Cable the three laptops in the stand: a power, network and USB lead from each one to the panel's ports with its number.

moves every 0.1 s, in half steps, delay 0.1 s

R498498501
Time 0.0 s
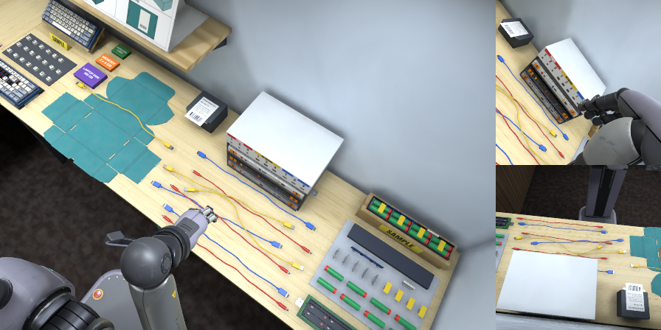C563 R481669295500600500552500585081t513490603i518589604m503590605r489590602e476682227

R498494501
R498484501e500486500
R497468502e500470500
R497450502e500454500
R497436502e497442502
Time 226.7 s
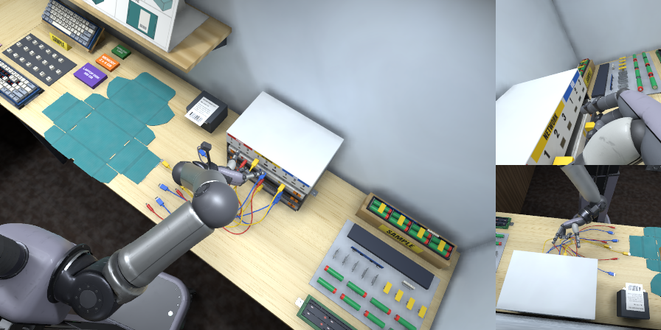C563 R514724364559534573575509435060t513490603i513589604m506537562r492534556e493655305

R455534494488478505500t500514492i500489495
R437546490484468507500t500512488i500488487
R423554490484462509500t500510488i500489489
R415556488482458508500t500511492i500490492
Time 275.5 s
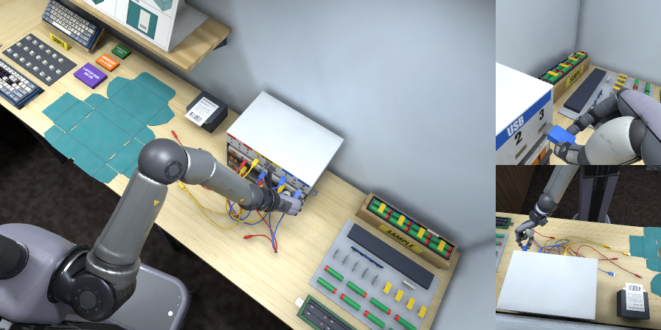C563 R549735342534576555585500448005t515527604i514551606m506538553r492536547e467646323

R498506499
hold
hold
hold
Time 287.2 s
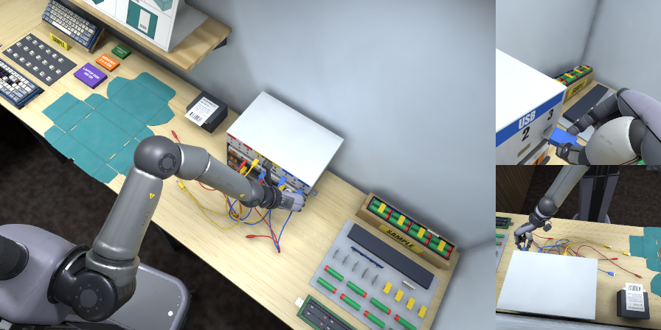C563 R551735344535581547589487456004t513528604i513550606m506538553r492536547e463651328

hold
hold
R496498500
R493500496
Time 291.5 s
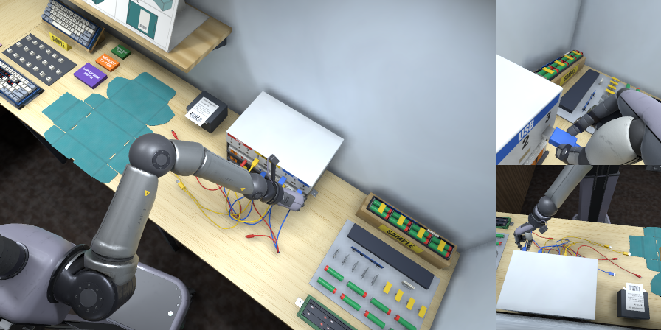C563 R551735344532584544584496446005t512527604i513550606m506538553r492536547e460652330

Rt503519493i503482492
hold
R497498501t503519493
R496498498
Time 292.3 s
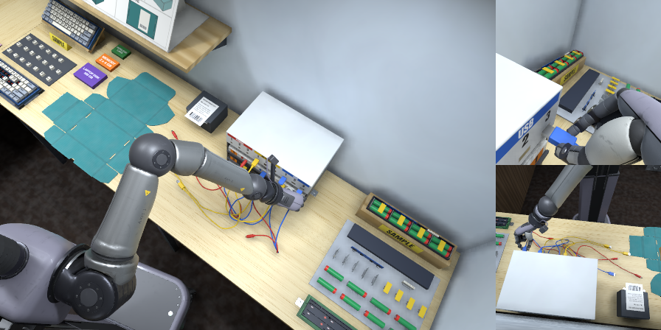C563 R550735344532584544584496446005t514527604i513550605m506538553r492536547e460651329

hold
hold
Ri501491497
hold
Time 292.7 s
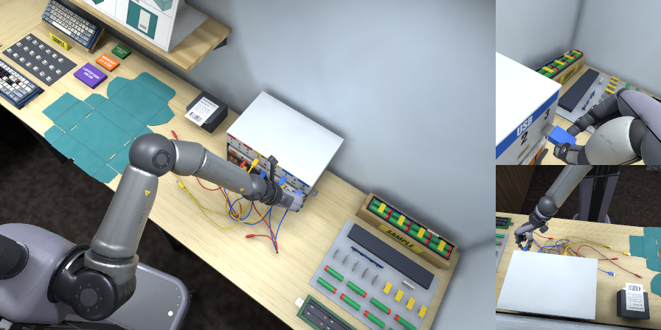C563 R550735343532584544584496446005t514526605i513550605m506538553r492536547e460651329

R498498499501500503500
R499498497503500506500
R501498498506500510500
hold
R500498500
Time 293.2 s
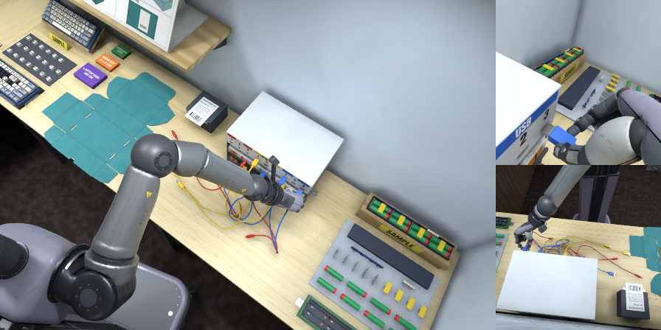C563 R550735343530584545584499446005t514526605i513550605m506538553r492536547e462650328

R501496503
R500496504
R501496503t500510497
R501498503
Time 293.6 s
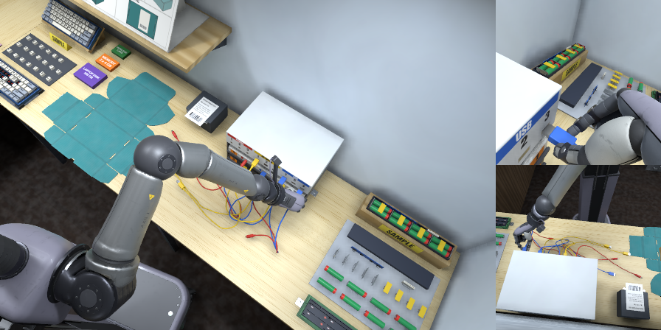C563 R551735343528584546584502446005t514526605i513550605m506538553r492536547e463649327

R501498503
hold
Rt501511497i502489497
Rt502513496i502487496
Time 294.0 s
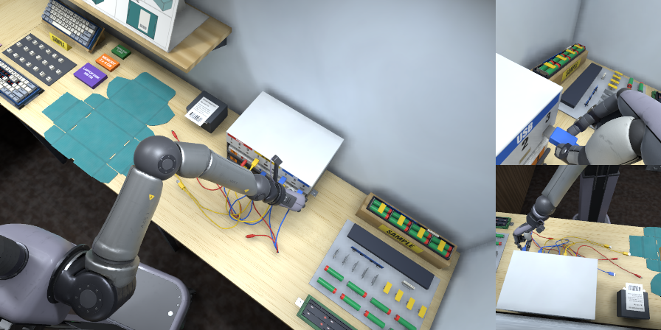C563 R551735344528584546584502446005t513527605i513551605m506538553r492536547e463649327

Rt502514495i502485495
Rt503517494i503483493
R497498501t503519493i504481492
R495498497
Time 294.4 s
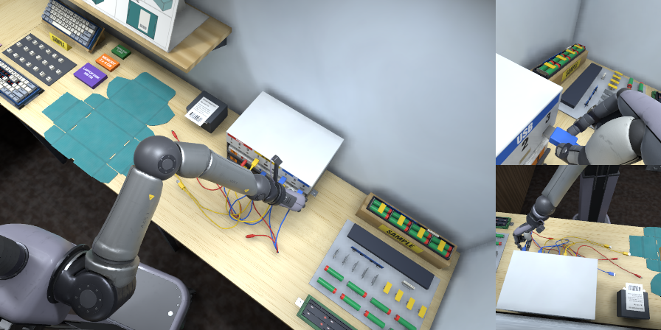C563 R551735344528584546584502446004t513527604i513551606m506538553r492536547e463649327

R495500497
R495502497t505517493i494481491
R496502495t509512496i491485493
Rt509506499i491490496
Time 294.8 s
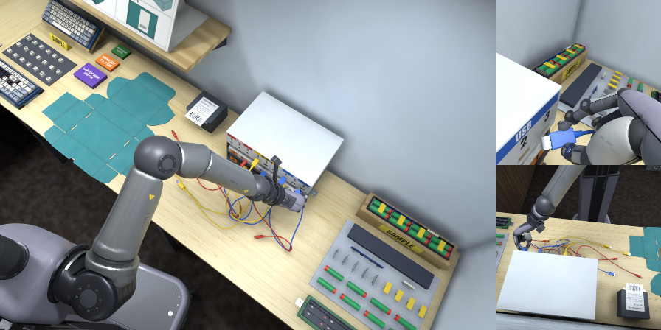C563 R551735343528584546584502446000t509531603i526547605m506538553r492536547e463649327

Rt509508498i498491497
Ri499492497
Ri500493498
hold
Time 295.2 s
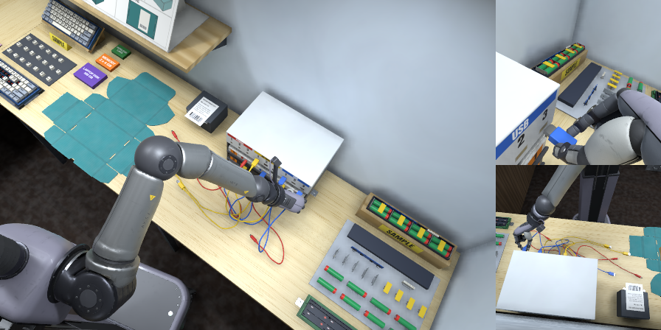C563 R551736343528584546584502446005t515526605i513550606m506538553r492536547e464649327

hold
Rt500509498i501491497
hold
hold
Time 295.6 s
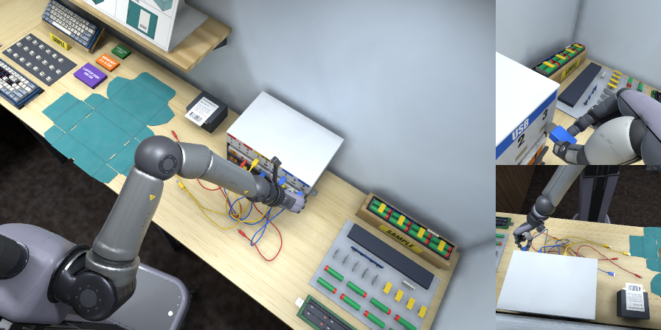C563 R551736343528584546584502446005t516527604i513551606m506538553r492536547e464649327

hold
R497496501
hold
R492496493t499509497
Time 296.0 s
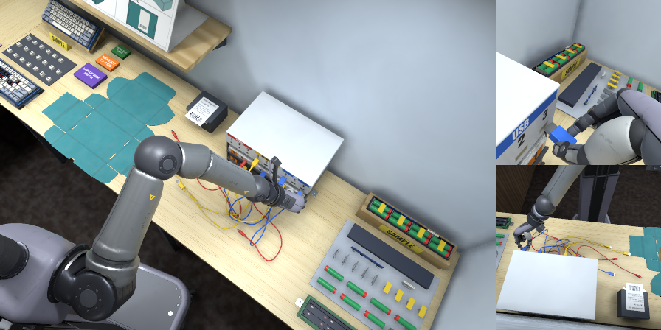C563 R551736343528584546584502446005t516527605i513551606m506538553r492536547e464649327

R487498486
R484498480
R482498479
R482498479
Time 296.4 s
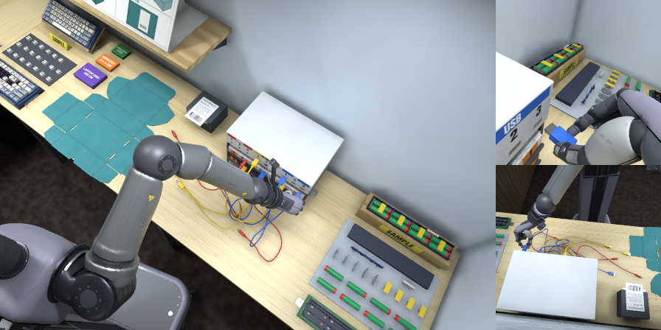C563 R549736341528584546584502446005t515527605i513551606m506538553r492536547e464647326

R482498479
R481498476
R483498477
R483498477
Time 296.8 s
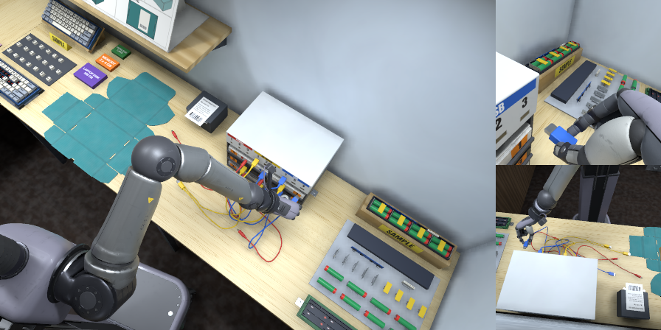C563 R546736337528584546584502446005t515527604i513551606m506538553r492536547e464645324

R482498479t499508498m500499501
R485498485
hold
hold
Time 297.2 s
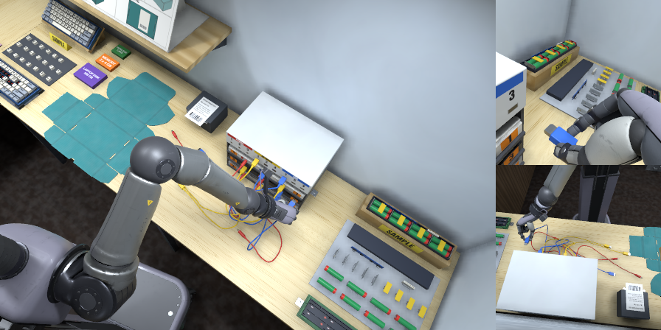C563 R544736334528584547584502446005t514527605i513551606m506537553r492536547e464642322

R498498499
hold
hold
R510520494498498499500
R525546488496498498500
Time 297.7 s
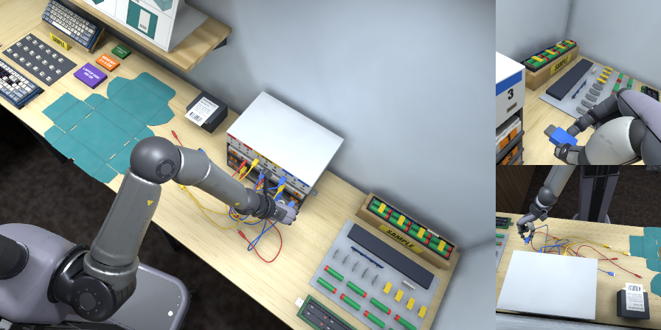C563 R544736334528584546584502446005t514527605i513551606m506537554r492536547e464642322

R539574483494496494500
R550592480491496491500
R555604475490496490500
R555608475490496490500e551618515
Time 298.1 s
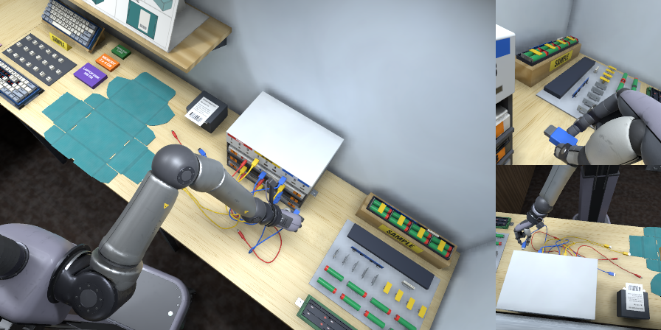C563 R551748331530585544585497448005t514527605i513551606m506537554r492536547e472651323

R553604474491496491500t501511497i502490497e546620507
R549596477493496492500t501513496i502488496m500501499
R540578481493496492500t501514495i503486495
R528562486t501516495i503484494
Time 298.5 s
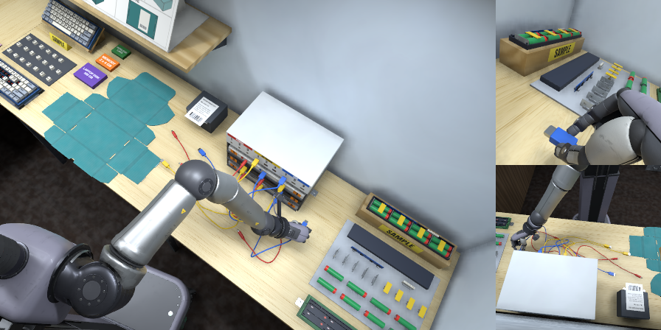C563 R560766327533586540586490451005t514527605i513551606m506538553r492536547e480670325

R516546491t501517494i503483493
R506534494t501511497i501487496
R502528496t501508498i499491497
R498526499
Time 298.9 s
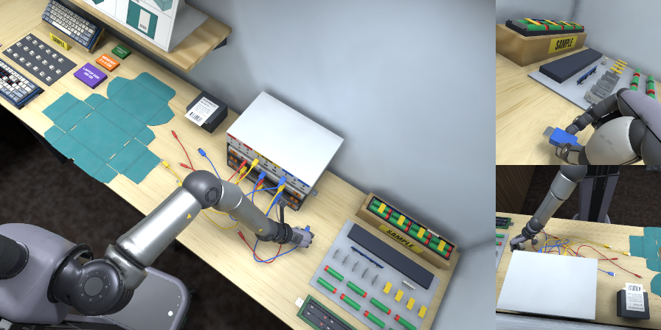C563 R564774326534586539587488451005t513527604i514551606m506538553r492536547e483681324

R497524501t502508498
R496522500m500499501
R498516499
hold
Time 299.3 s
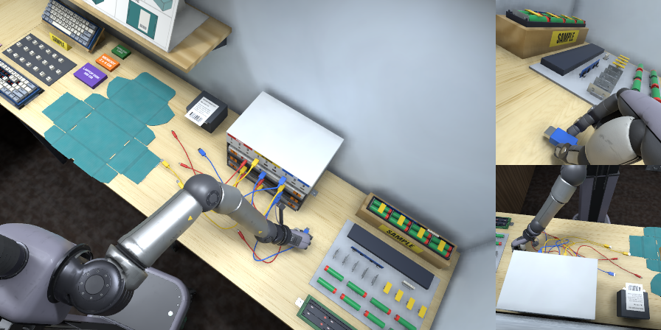C563 R563778326534586539587488451005t514527605i513551606m506538553r492536547e483686324

hold
hold
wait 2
Rt500505499i501496499
Rt499500500i500499500
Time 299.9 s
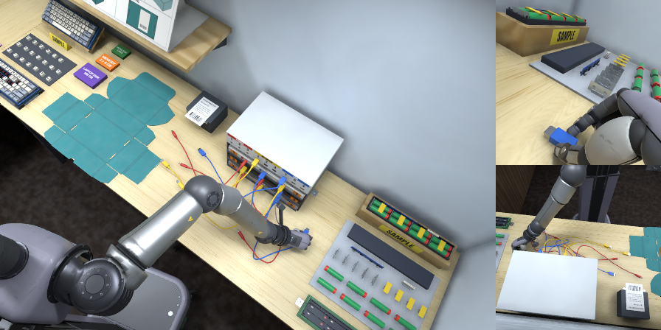C563 R564779326534586539587488451005t514526605i513551606m506537553r492536547e483687323

Rt500498500i500501500
R497498501t500497500i500502500
Rt500496500i499504500
Rt500493500i500508500m500500502r500499502
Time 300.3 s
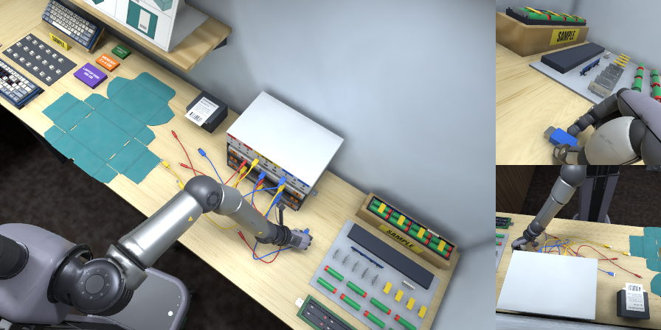C563 R564779326534585539587488451007t514525605i513552606m506537554r492536547e483687323

Rt499493499i500506499m500499504r500499504
Rt498493499r500498505
Rm500500505r500499505
Rt498496500m500500505r500499504
